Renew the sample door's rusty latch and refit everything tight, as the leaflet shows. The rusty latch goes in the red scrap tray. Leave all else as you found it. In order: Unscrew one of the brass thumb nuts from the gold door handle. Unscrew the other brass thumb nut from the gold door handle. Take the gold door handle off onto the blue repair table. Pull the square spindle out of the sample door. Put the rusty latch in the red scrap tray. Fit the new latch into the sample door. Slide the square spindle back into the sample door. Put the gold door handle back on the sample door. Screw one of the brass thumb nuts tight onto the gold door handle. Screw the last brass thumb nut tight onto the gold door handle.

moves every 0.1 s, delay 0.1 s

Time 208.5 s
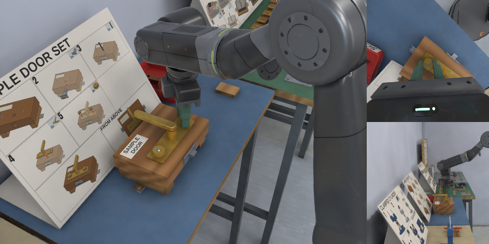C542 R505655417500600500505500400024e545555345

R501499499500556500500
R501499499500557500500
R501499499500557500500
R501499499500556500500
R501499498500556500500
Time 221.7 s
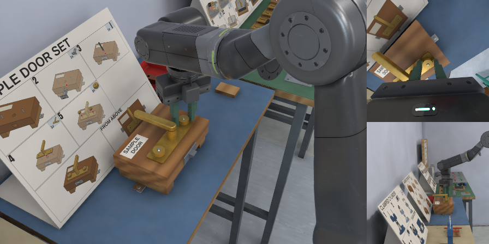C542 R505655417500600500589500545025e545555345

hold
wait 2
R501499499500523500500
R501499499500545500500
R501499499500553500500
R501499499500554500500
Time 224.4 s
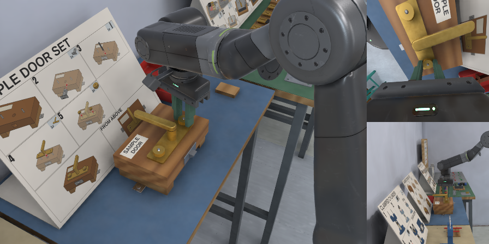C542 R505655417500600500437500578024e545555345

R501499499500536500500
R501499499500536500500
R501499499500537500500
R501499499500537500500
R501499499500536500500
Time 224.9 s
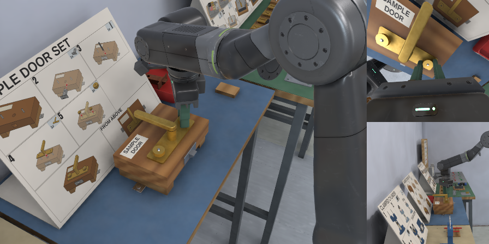C542 R505655417500600500498500600025e545555345

R501499499500536500500
R501499499500537500500
R501499499500534500500
R501499499500522500500
hold
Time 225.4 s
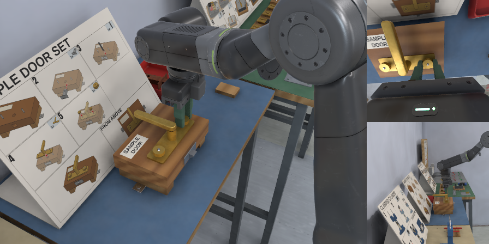C542 R505655417500600500552500585024e545555345

hold
hold
R500499499500500500514
hold
hold
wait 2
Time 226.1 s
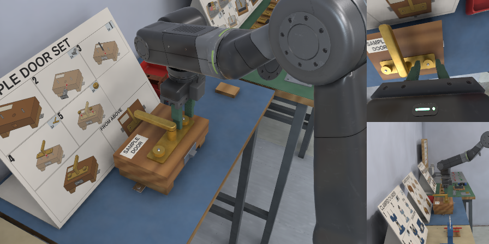C542 R505655417500600500553500585038e545555345

hold
R501491499
R502481499501499501500
R504470497502498503503
R506465494502497505511
R512469489505496511500
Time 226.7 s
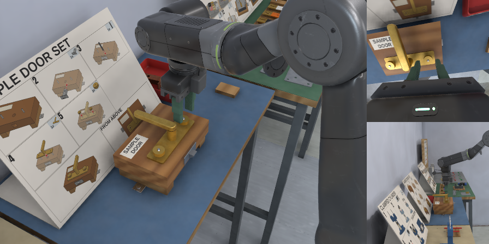C542 R506646416497600502552500586038e550551339

R518477484508495517520
R521482480509496520500
R521484480510496520509
R521486480510496520500
R521486480510497520509
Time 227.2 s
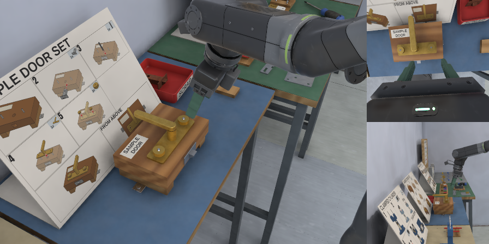C542 R516635406462591516543502590067e571544318

R521486481510497520500
R520486482510497519504
R516488485508498515500
R511492489506498510500
R505496495503499505500
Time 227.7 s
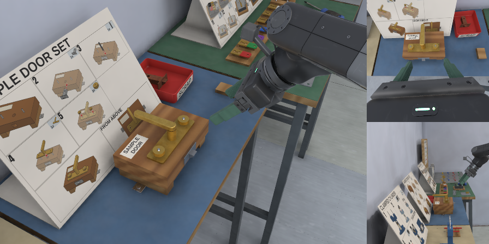C542 R525629398437573527539500592080e580543300

hold
R500500500
hold
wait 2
R500501500
hold
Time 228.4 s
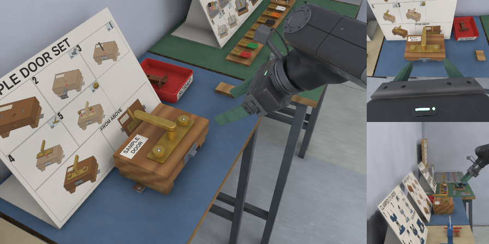C542 R526628398435571528539500592080e580543300

hold
hold
hold
hold
hold
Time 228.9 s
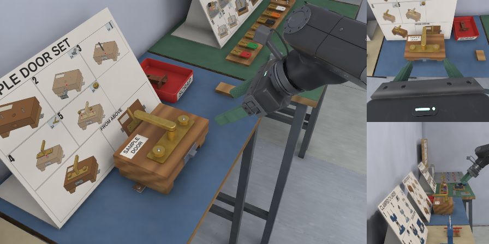C542 R526628398435571528539500592080e580543300

hold
hold
hold
hold
hold
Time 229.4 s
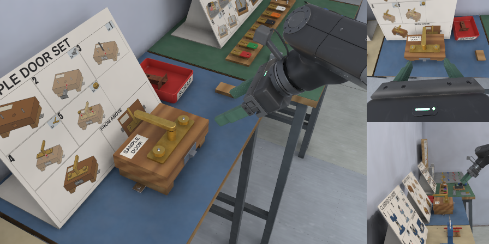C542 R526628398435571528539500592080e580543300

done
